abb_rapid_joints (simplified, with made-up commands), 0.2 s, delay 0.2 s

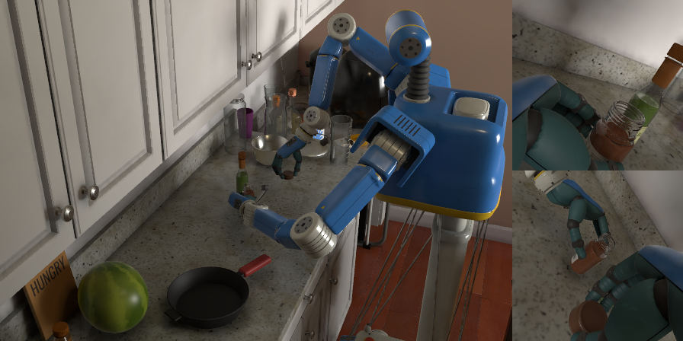R joints 118 41 -131 127 -154 32 -65, 464 -23 127, 0 -1 -100, 81 59 -1, 32, tips 15 21 124, 22 68 126, 4 68 125. L joints 27 54 -52 96 128 -8 2, 569 89 68, 1 -92 -39, -100 -1 0, 35, tips 15 -22 124, 20 -71 125, 3 -72 125. Torso joints 739. Camera -165 1802 1194, 33 -81 -48, -93 -38 0
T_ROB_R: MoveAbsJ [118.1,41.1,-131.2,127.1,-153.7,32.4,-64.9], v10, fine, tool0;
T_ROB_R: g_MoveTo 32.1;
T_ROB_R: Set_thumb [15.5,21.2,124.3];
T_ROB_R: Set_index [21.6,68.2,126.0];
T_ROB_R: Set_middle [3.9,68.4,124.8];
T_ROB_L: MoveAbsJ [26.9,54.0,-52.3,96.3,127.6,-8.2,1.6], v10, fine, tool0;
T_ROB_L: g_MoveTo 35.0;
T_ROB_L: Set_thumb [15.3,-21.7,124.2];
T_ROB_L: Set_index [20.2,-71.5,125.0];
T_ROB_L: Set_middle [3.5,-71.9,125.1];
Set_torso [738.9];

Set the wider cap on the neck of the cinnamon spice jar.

T_ROB_R: MoveAbsJ [119.9,32.6,-134.8,104.7,-139.8,-5.9,-102.7], v500, fine, tool0;
T_ROB_R: g_MoveTo 17.4;
T_ROB_R: Set_thumb [16.5,32.7,122.3];
T_ROB_R: Set_index [20.6,58.2,123.0];
T_ROB_R: Set_middle [3.9,67.0,124.2];
T_ROB_L: MoveAbsJ [30.7,55.5,-64.7,104.3,126.8,4.8,4.2], v300, fine, tool0;
T_ROB_L: g_MoveTo 20.2;
T_ROB_L: Set_thumb [19.2,-60.2,109.0];
T_ROB_L: Set_index [20.0,-45.5,116.1];
T_ROB_L: Set_middle [4.2,-57.2,120.2];
